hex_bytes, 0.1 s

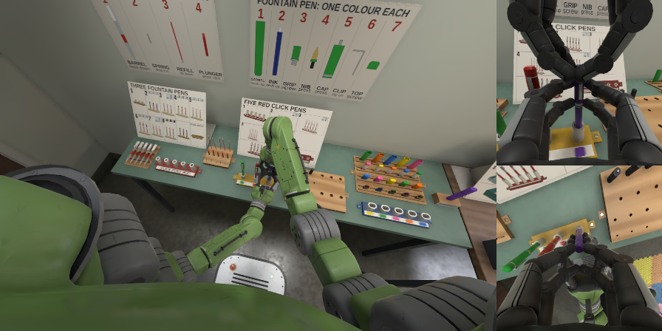R 92 691 397, 0 100 0, 88 0 -48, 9, tips 18 -12 146, 18 13 146, -18 6 144, -18 -6 144. L 100 738 408, 36 2 93, 93 0 -36, 11, tips 19 13 146, 18 -14 146, -18 -14 146, -18 13 145. Base. Camera 840, 0 86 52, 100 0 0

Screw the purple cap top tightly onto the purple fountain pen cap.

7FF7D6804803808A8EFFF800800800800800800800800800800800800800800800800800800FFF800800800800800800800800800800800800800800800
